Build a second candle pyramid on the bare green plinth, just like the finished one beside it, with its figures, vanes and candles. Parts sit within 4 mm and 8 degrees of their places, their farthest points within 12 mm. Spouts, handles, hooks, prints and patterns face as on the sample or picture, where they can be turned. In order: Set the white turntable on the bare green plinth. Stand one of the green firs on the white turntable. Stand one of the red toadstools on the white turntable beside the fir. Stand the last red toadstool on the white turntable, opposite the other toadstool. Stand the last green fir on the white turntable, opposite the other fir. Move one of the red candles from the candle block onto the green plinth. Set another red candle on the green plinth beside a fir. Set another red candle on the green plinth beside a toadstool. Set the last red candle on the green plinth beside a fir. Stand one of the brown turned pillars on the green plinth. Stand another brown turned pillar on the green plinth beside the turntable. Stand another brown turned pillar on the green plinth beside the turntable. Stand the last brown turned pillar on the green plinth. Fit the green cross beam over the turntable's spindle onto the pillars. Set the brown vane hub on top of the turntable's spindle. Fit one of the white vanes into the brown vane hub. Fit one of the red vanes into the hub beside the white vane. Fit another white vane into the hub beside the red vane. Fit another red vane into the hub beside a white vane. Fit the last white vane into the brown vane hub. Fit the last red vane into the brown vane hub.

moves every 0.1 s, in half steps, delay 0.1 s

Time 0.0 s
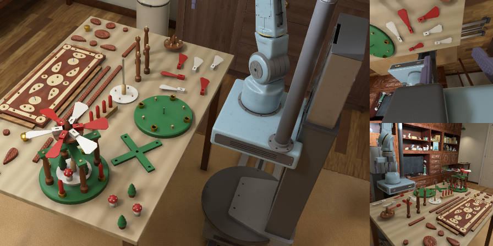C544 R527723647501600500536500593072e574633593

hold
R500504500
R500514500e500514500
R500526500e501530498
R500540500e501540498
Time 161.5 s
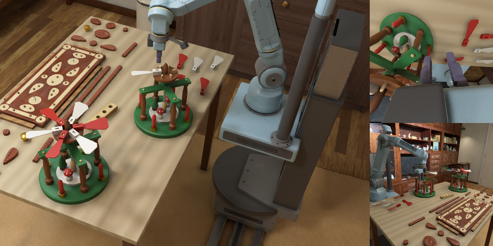C544 R495750589500600500509500600028e570670604

R554586571501526498500
R554584571501520498500
R553578569500514500500
R548564561
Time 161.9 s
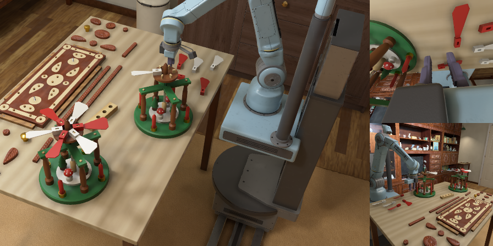C544 R507768605501600500527500596028e572669608

R539548551502502501500
R527532536
R516520521
R507510509
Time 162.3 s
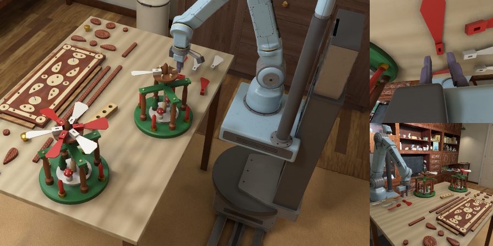C544 R515780616500600500530500595028e571670611

hold
hold
hold
R499514497
R499530497
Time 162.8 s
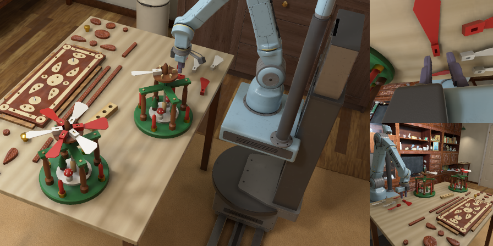C544 R516781617500600500530500595028e571670612

R498538499
R500534500
R501528503
R502518505
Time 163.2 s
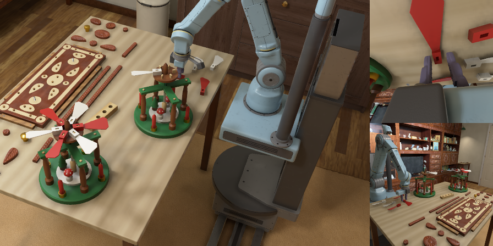C544 R516788617500600500530500595028e565672613

R502510505
hold
R500500500
R498500499500500500472
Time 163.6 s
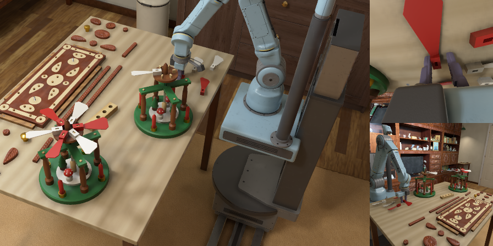C544 R516791618500600500530500595028e563673613

hold
hold
hold
hold
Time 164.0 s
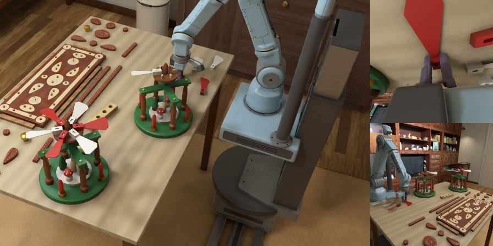C544 R516791618500600500530500595015e563673613

hold
hold
hold
R500486500
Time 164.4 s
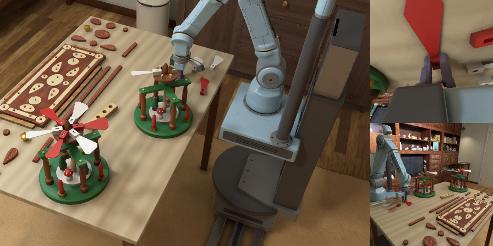C544 R516791618500600500530500595015e563673613

R499468497
R492446488500496500500
R481432476499488497500
R470422455499476497500
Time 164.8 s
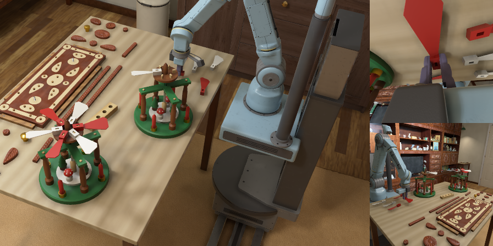C544 R515782616500600500528500596015e568671612

R459418438501464498500
R459418432501454498500
R463416433499448497500
R470416438499448497500
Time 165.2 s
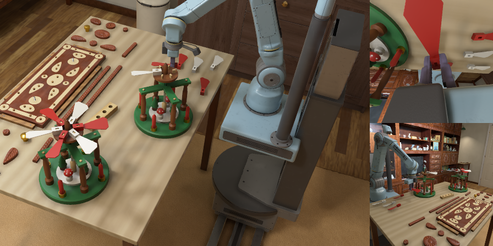C544 R507764603502600501499499600015e574669609

R474414439499446497500
R478414438501446498500
R481414437501448498500
R482412434501446496500
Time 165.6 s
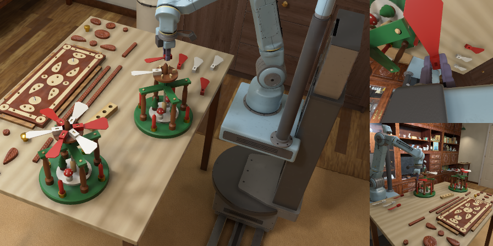C544 R501745590503600502459499591015e575668606

R485416432501446496500
R487424425501448498500
R490430417501446498500
R495446411501448498500
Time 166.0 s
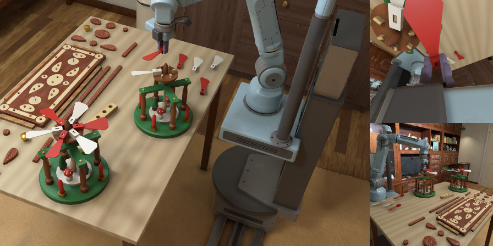C544 R498727574503600505427499568015e572669603

R498466408501454498500
R502494415503464499500
R503520429500476500500
R504542450500484500500
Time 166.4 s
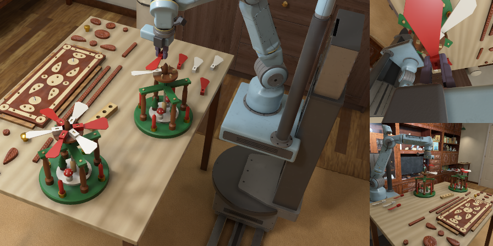C544 R498721555503600507409500542015e565672596

R504554467500490500500
R502548484500494500500
R500530496
R500514500
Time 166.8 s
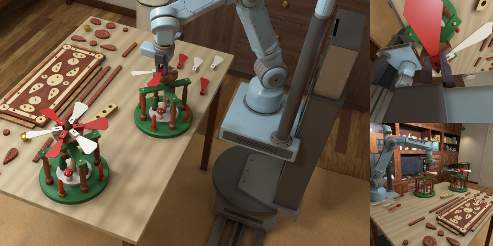C544 R498731549502600507406500535015e562674594

hold
hold
hold
R500502500
R502504501
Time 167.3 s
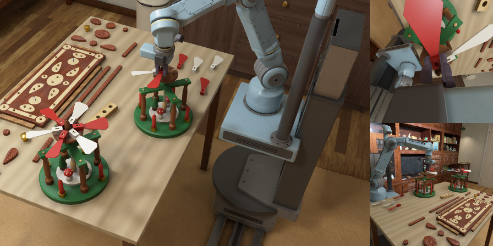C544 R498732549502600507406500535015e562674594

R501508503
R501510503
R502512501
R503512499
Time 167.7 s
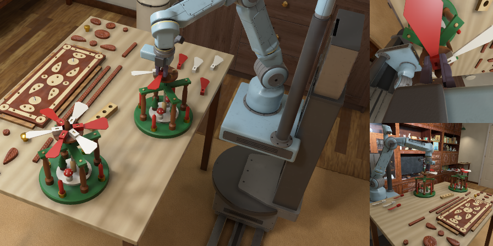C544 R499734549502600507406500535015e562674594

R500510500
R500512500
R500514500
R502516501
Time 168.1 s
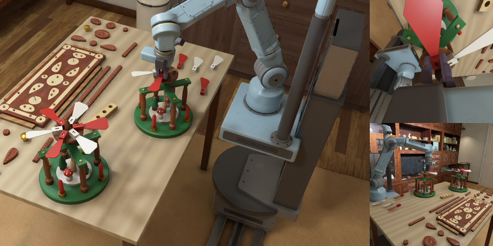C544 R499736549502600507406499535015e562674594

R501518503
R501520503
R499520502
hold
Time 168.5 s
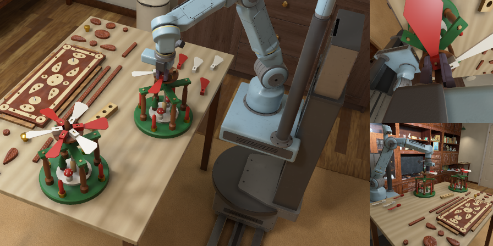C544 R499738549502600507406499535015e562674594

R499512502
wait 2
R500506500
R500500500498500499500
R499496502490500503500
R500494504485500505500
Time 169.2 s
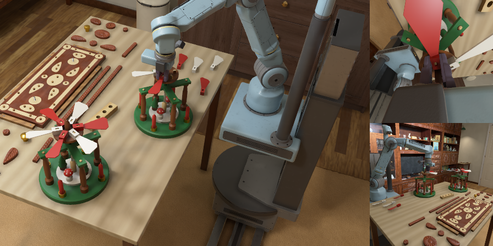C544 R499738549502600507406499535015e562674594

R501496503490500505500
R501500498497500501500
R501500498
R500500500501500498510
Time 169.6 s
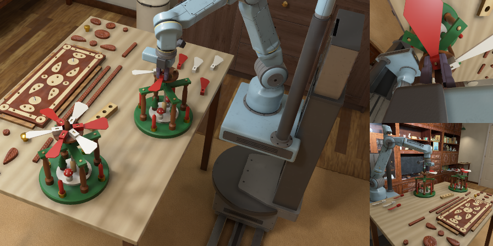C544 R499738550499600500406499535015e565673596

R500500500500500500506
R500500500
hold
hold
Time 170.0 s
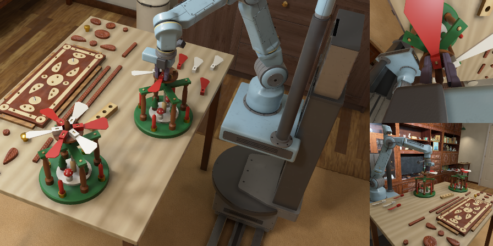C544 R499738549500600500406500535021e565673596

hold
R503486499
R506470500
R506454507
R505442521500500500507
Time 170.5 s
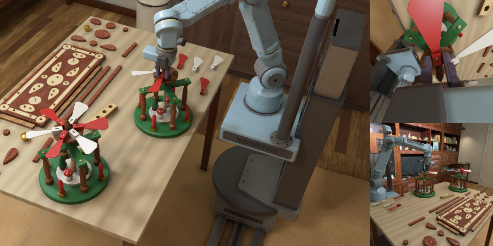C544 R500735549500600500406499535021e566672596

R507446543
R512458564500498500500
R516484583
R518512594501498498500
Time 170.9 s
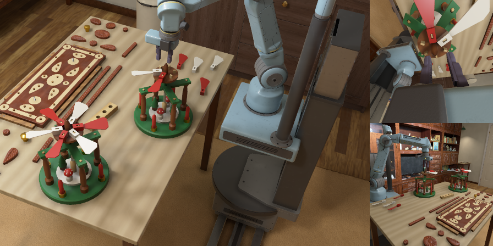C544 R502723558499600500406499535028e572669600

R517544598501496498500
R518568596500496500500
R519584592
R521590587500498500500
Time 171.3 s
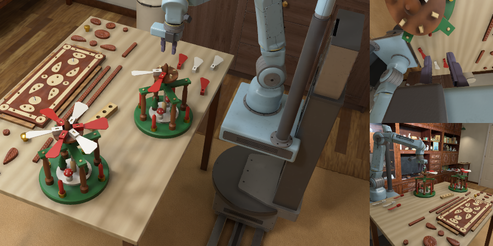C544 R506732579500600500405500532028e582666605

R522596585500496500500
R523594581502496501500
R526594580502496501500
R530592580
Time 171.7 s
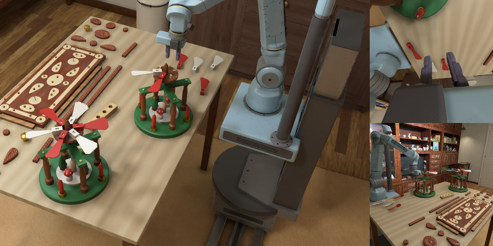C544 R511752598500600500405500530028e583666609

R540590583500498500500
R548580584500496500500
R557566587
R562550585
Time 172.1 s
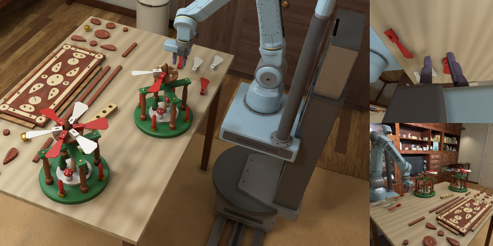C544 R519772616501600500404501528028e580667613

R563534572
R554520556
R537510537
R524506522
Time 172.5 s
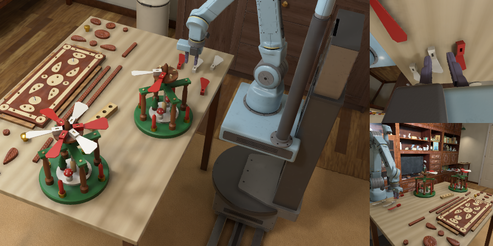C544 R532780631500600500404500527028e583667618

R511502511
hold
hold
hold
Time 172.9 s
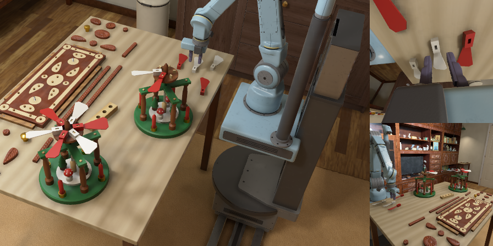C544 R535781635500600500404500527028e584666618

R499516497
R499532497
R498540499
R500536500
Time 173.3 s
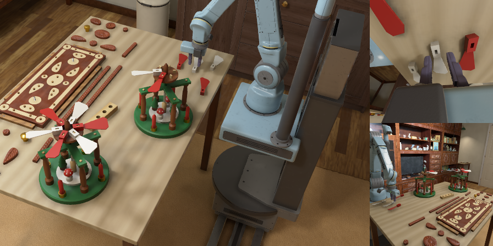C544 R535785634501600500404501527028e581667620

R497528501
R496518500
R496510500
hold
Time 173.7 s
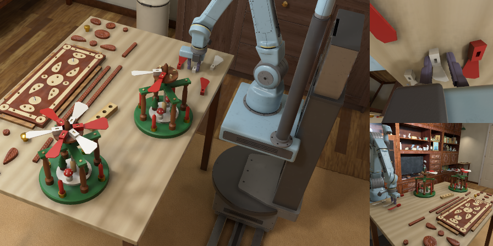C544 R534791634500600500404500527028e575670623

hold
R500498500500500500472
hold
hold
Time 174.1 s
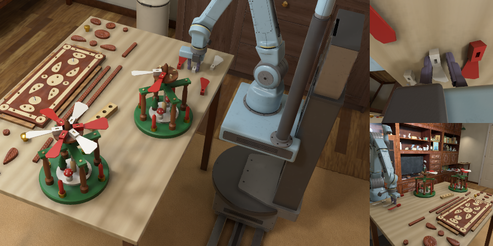C544 R534791634500600500404500527022e575670623

hold
hold
hold
hold
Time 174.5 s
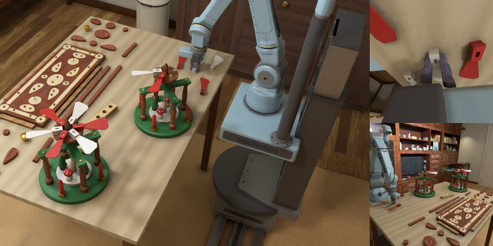C544 R534791634500600500404500527015e575670623

hold
R501490498
R496476494
R480466480500504500500
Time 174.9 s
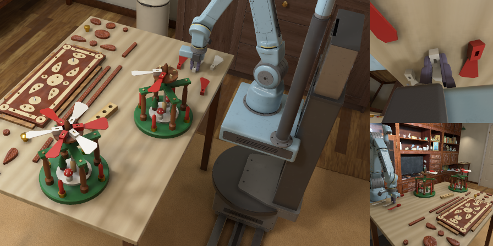C544 R534789634501600500404500527015e575669622

R462460460500510500500
R446456439500524500500
R437452428499538502500
R439452424497548501500
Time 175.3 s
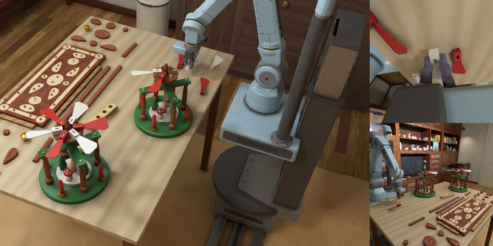C544 R525780624500600500408500540015e578668617

R446450422497556501500
R453446425497562501500
R460442430497564501500
R468436432499564502500
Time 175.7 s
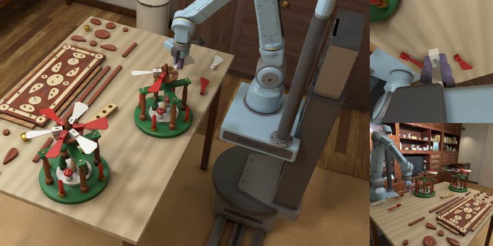C544 R514768608499600499434500575015e578667611

R476430433499562502500
R481428435499560502500
R485426437499562502500
R490424436499564504500
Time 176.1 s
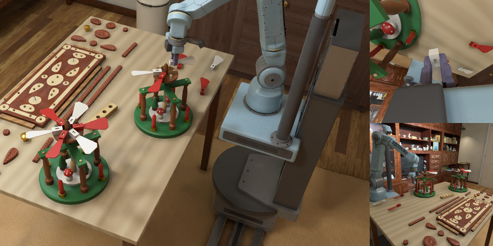C544 R508753593497600500475499597015e582666606

R491422437499564504500
R493424438499562502500
R496424437499562502500
R497426435499562502500
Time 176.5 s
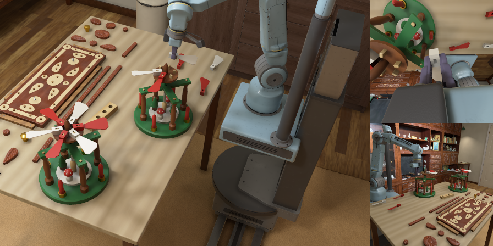C544 R507736579495600502523499597015e585666603

R495432432500560500500
R496444424502556501500
R495460421501550503500
R491486426499538502500
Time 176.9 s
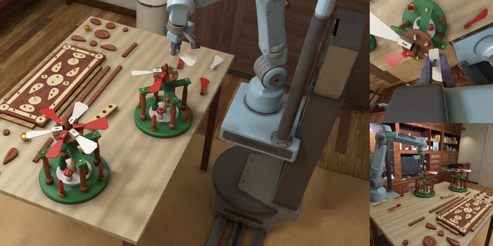C544 R506722564495600506562499578015e582667599

R490516436500526500500
R491542454500518500500
R494556470500512500500
R497548486
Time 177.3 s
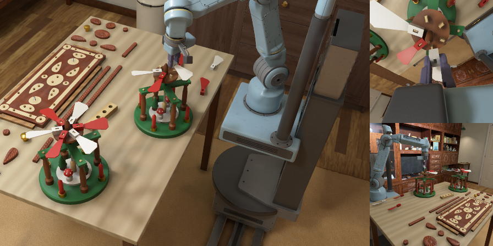C544 R504726551495600507576499565015e575669593

R500532494500502500500
R503514499
hold
hold
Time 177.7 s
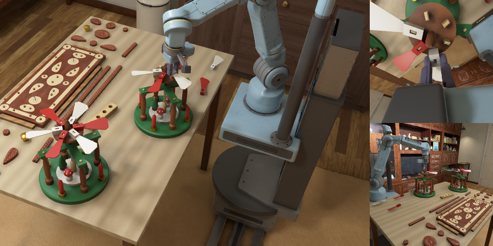C544 R504732550495600507577499564015e573670592

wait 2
R497502501
R497506501
R497510501
R500512500499500502500
R502512501
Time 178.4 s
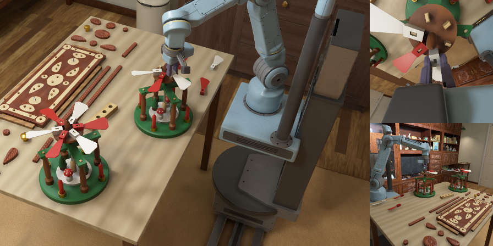C544 R504734550495600507577499564015e573670592

R502510501
R499512502
R499514502
R502516501
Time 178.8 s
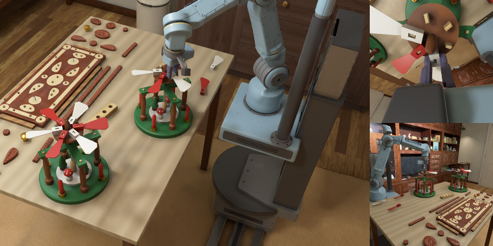C544 R504736550494600507577500564015e573670592

R500518500
R499518502
R499518502
R499516502
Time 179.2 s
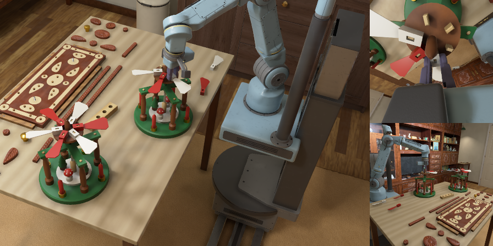C544 R504738550494600507577500564015e573670592

hold
hold
R497506501
R497500501497498497500
R497496503492498493500
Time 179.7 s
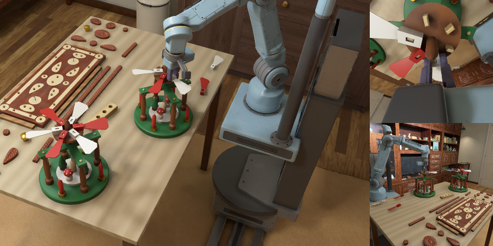C544 R504738550494600507577500564015e573670592

R497496503486500491500
hold
hold
hold
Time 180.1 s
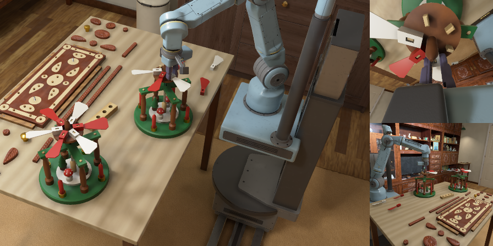C544 R504737551499600500577500564015e572670593

R500500500500500500510
R500500500500500500506
hold
hold
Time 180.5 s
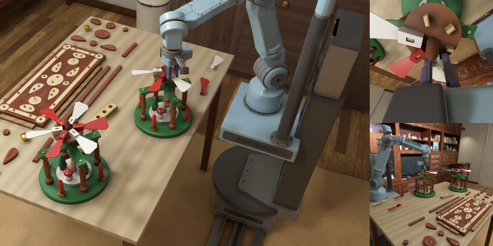C544 R504737551499600500577500564024e572670593

hold
hold
R497488497
R495474496
